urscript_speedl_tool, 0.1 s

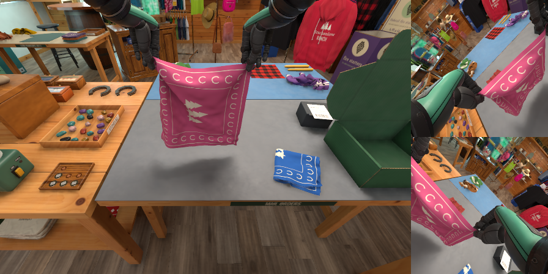R 112 159 453, -2 100 8, -26 -9 96, 0, tips 17 42 125, 23 52 126, 4 46 125, -13 47 122, -28 49 109. L -131 156 453, 3 100 9, -26 9 -96, 0, tips 12 -40 124, 17 -49 125, 3 -46 126, -12 -47 122, -28 -49 109. Base. Head 0 35. Camera 510, 0 67 74, 100 0 0

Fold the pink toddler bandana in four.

speedl(in_tool([0.000, 0.000, 0.000, 0.00, 0.00, 0.00]), a=5) # right
rq_move(255) # right
set_thumb([0.000, 0.000, 0.000]) # right
set_index([0.000, 0.000, 0.000]) # right
set_middle([0.000, 0.000, 0.000]) # right
set_ring([0.000, 0.000, 0.000]) # right
set_little([0.000, 0.000, 0.000]) # right
speedl(in_tool([0.000, 0.000, 0.000, 0.00, 0.00, 0.00]), a=5) # left
rq_move(255) # left
set_thumb([0.000, 0.000, 0.000]) # left
set_index([0.000, 0.000, 0.000]) # left
set_middle([0.000, 0.000, 0.000]) # left
set_ring([0.000, 0.000, 0.000]) # left
set_little([0.000, 0.000, 0.000]) # left
set_base([0.000, 0.000, 0.00])
set_head([0.00, 0.00])
